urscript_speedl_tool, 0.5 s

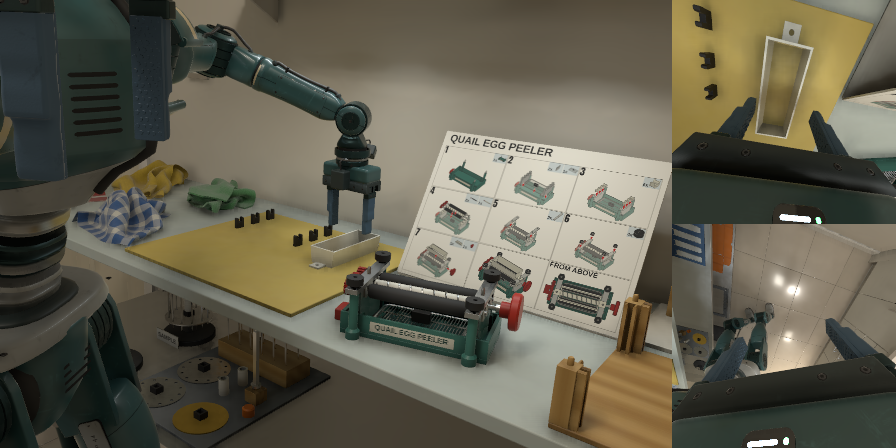R -123 61 358, 0 100 0, -16 0 -99, 110. L 43 373 1265, 1 100 1, 76 0 -64, 75. Base. Camera 1304, 1 28 96, 100 -4 0

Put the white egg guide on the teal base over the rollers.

speedl(in_tool([0.000, 0.000, 0.000, 0.00, 0.00, 0.00]), a=5) # right
rq_move(0) # right
speedl(in_tool([0.003, -0.013, 0.011, 0.00, 0.00, -0.03]), a=5) # left
rq_move(81) # left
set_base([0.000, 0.000, 0.000])
